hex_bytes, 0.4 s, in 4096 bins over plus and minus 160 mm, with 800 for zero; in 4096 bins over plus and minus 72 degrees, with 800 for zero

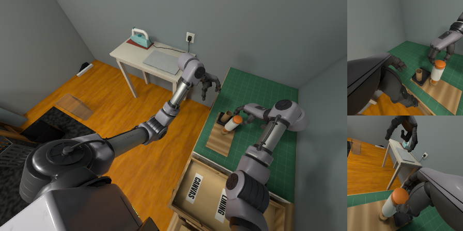R 359 567 284, -16 99 2, -37 -8 93, 35, tips 15 17 125, 23 71 125, 5 64 126, -12 43 56, -28 40 51. L 200 496 393, 23 90 -36, -83 0 -55, 85, tips 15 3 125, 25 -97 126, 5 -96 126, -11 -40 66, -27 -37 59. Base. Camera 798, 0 88 47, 100 0 0

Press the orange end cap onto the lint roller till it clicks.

7EF7F6879800800800C9F7F17FE80280D7FF8008008008008008008008008008008008008008008008001DE800800800800800800800800800800800800800800800800800800
